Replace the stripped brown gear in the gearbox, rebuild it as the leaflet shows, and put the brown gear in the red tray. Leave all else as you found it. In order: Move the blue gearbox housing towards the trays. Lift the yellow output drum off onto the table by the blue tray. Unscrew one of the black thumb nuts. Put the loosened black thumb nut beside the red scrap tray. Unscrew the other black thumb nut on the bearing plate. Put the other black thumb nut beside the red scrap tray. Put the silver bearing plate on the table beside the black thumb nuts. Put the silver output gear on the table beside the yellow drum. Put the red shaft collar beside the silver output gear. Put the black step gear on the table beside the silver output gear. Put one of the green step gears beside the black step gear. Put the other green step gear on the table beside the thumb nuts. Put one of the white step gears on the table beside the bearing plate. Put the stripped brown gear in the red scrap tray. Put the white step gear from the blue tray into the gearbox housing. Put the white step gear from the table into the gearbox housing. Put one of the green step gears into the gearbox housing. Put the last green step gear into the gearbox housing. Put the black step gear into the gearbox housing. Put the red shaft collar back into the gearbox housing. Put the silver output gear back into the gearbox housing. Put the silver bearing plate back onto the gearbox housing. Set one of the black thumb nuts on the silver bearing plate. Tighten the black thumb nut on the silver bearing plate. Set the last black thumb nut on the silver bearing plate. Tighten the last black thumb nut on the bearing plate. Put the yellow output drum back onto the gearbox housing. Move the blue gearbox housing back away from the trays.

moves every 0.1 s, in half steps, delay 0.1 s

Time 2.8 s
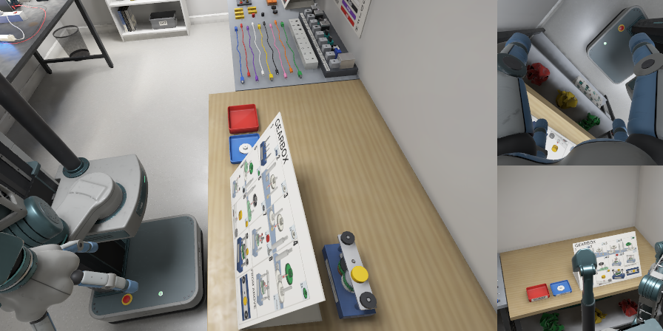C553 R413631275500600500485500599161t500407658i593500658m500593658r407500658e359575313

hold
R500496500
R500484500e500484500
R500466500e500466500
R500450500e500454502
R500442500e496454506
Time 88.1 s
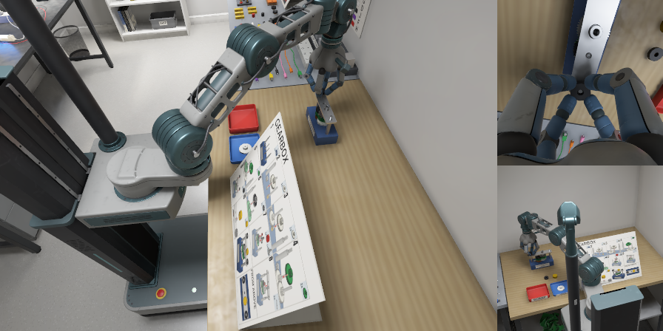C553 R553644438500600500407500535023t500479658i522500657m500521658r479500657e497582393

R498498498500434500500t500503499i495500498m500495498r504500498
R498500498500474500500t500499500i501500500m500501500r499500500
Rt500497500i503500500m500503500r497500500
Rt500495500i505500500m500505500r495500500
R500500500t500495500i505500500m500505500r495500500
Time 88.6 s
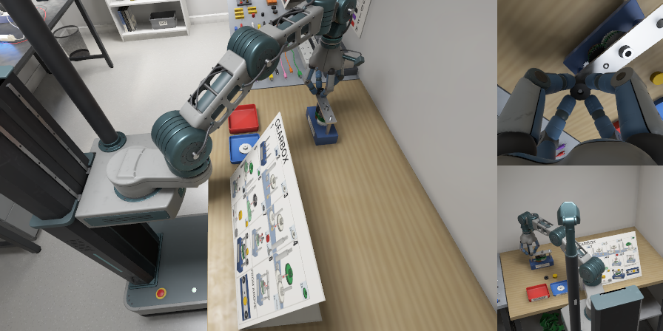C553 R553644438500600500401500485028t500477658i524500658m500523658r477500657e497583393

Rt500496499i502500500m500503500
Rt500499499r499500500
R500500500500508500500
R500500500500546500500t500501500
R500500500500586500500
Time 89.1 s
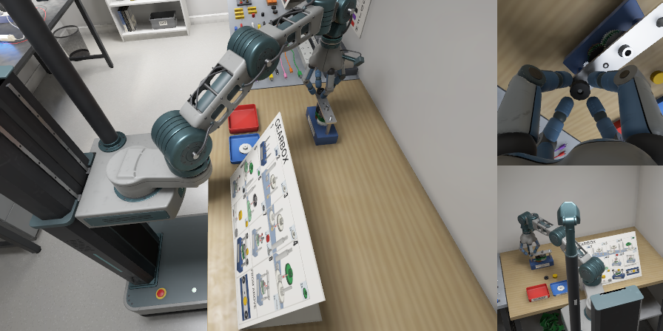C553 R553644438500600500401500486036t500472657i527500658m500527658r473500657e497583393

R500498498500608500500
R500498498500612500500
R500500500500612500500
R500500502500612500500
R500500500500612500500
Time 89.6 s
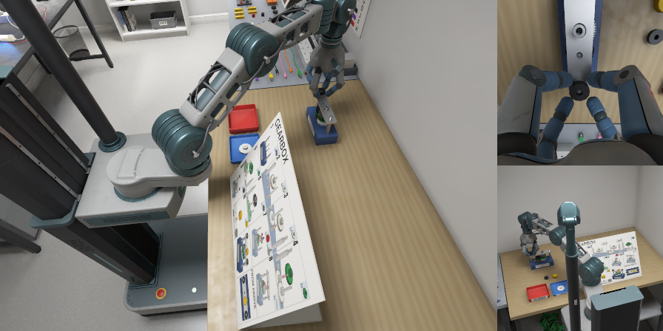C553 R553644438500600500430500571035t500473657i527500658m500527658r473500657e496581393

R500500498500612500500
R500500500500610500500
R500500500500610502500
R500500500500612500500
R500500498500612500500
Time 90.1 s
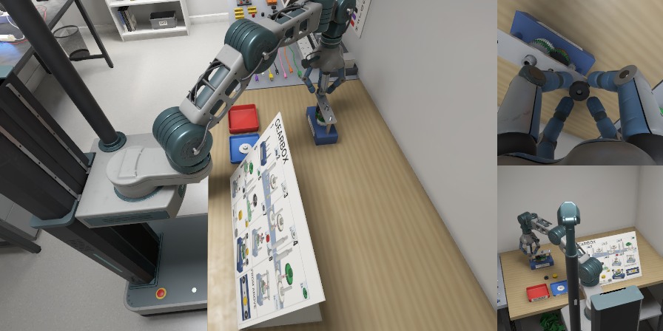C553 R553644438500600500514500599035t500473657i527500658m500527658r473500657e496579394

R498498502500612500500
R500500500500612500500
R500500500500610500500
R500500498500610500500
R500498500502612500500
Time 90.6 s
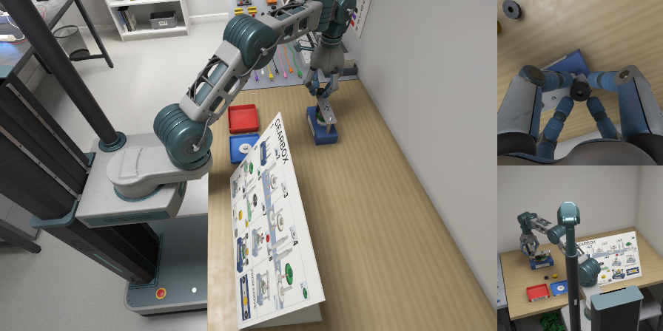C553 R553644438500600499592500539035t500473657i527500658m500527658r473500657e495577396

R500500500500612500500
R500500500500612500500
R500500500500612500500
R500498498500612500500e496494500
R500500500500612500500
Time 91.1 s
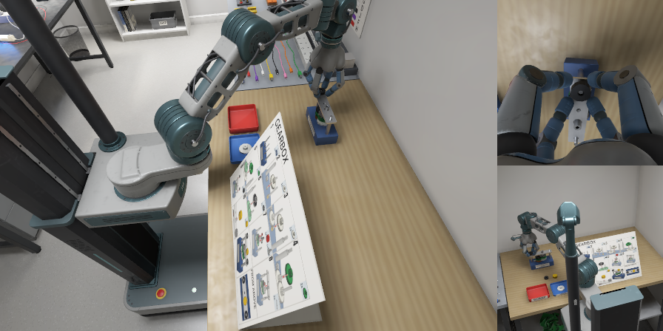C553 R553644438500600500575500434035t500473657i527500658m500527658r473500657e494575397

R500500500500612500500
R500500500500610498500
R500500500500610498500
R500500500500604500500
R500500500500566500500
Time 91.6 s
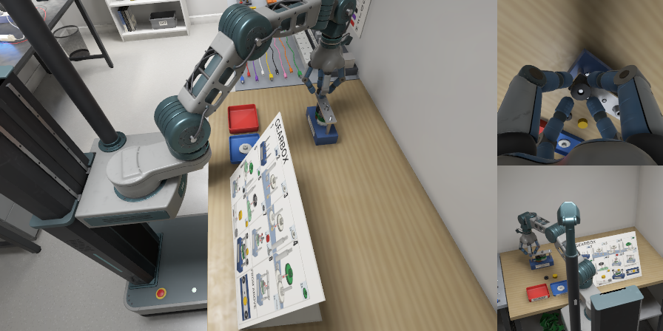C553 R553644438500600500483500401035t500473657i527500658m500527658r473500657e493573399

R500500500500526500500
R500498498500504500500
hold
R500500500
hold
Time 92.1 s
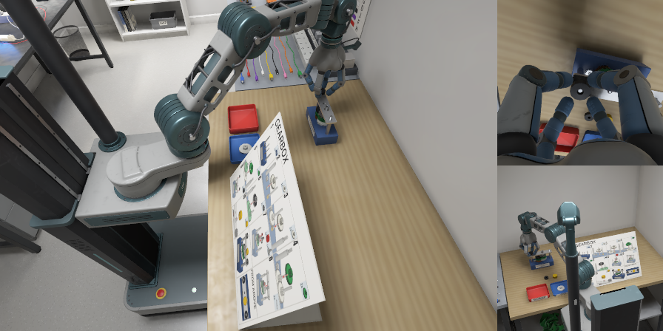C553 R553644438500600500455500411035t500473657i527500658m500527658r473500657e492573399

Rt500505500i495500500m500494500r505500500
hold
Rt500505500i495500500m500494500r505500500
Rt500501500i499500500m500494500r505500500
Rm500499499r505500500
Rt500503499i495500498m500495498r503500499
Rt500508497i488500495m500489495r508500496
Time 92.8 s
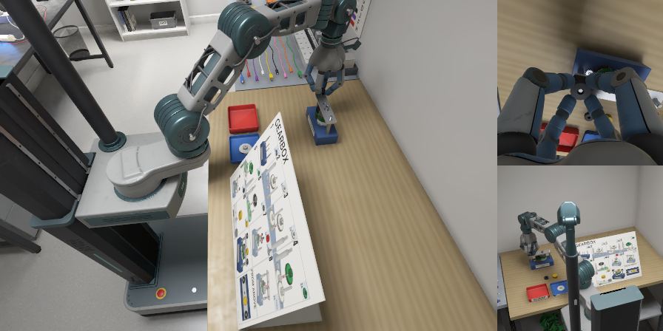C553 R553644438500600500455500411027t500477658i524500658m500522659r478500658e492573399

Rt500510496i484500493m500485493r512500494
R500500500500476500500r512500494
R500500500500432500500i486500494
R500500500500400500500t500509496m500485493r512500494e507508487
R500500500500390500500t500510495i484500492m500483492r514500493
R500498500500388500500t500511494i482500491m500481490r516500491
